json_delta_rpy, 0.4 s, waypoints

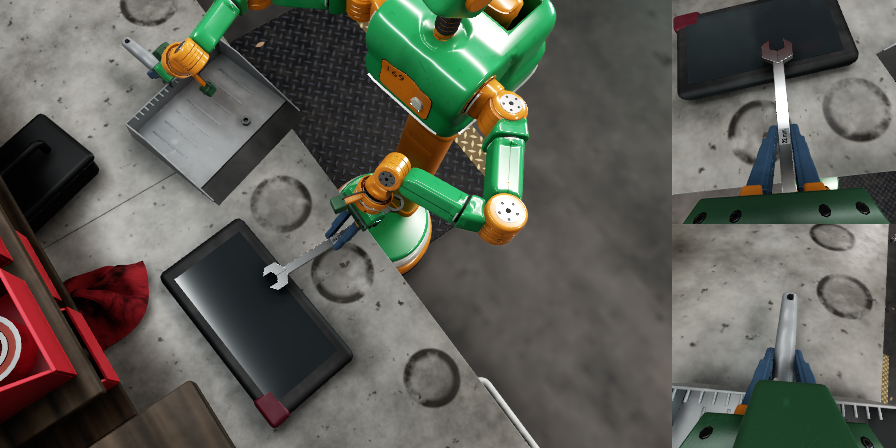R 424 -460 1061, 7 -62 -79, -99 -13 2, 27. L 424 103 1082, 47 -8 -88, -20 -98 -2, 18. Camera 722 304 2207, -27 -19 -94, -71 70 6

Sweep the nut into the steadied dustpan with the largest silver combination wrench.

{"right": {"position": {"x": 26.5, "y": 3.4, "z": 0.0}, "rotation": {"roll": 0.3, "pitch": 0.6, "yaw": 11.7}, "grip": 0.26}, "left": {"position": {"x": 45.8, "y": 98.1, "z": 2.9}, "rotation": {"roll": 0.0, "pitch": -1.3, "yaw": 12.3}, "grip": 0.00}}
